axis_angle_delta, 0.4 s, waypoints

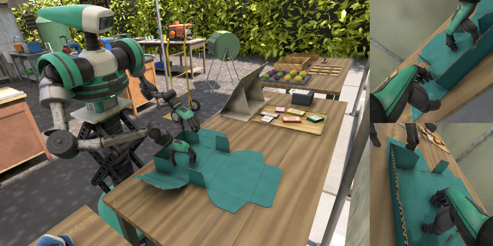R 492 -41 17, 1 0 -100, 72 69 1, 58, tips 15 10 124, 21 84 126, 4 83 125, -13 84 122, -27 86 109. L 418 152 54, 17 -2 -99, -96 22 -17, 57, tips 15 -11 124, 20 -82 125, 4 -84 125, -12 -84 121, -28 -85 109. Base. Camera 944 -679 618, -49 74 -46, 86 51 -9

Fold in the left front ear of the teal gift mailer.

right position: -0.1 -0.2 -1.2; rotation: -0.64 0.77 0.00 0.8; gripper: 5.6; thumb: 0.1 0.4 0.0; index: 0.0 -0.1 0.0; middle: 0.0 0.3 0.1; ring: 0.0 0.0 0.0; little: 0.0 0.1 0.0
left position: -0.1 -3.3 0.2; rotation: -0.18 0.01 0.98 8.3; gripper: 1.8; thumb: 0.2 -3.3 -0.6; index: 0.0 1.7 -0.2; middle: 0.1 1.0 -0.1; ring: 0.0 0.6 0.0; little: 0.0 0.6 0.0
base: 0.0 0.0 0.0
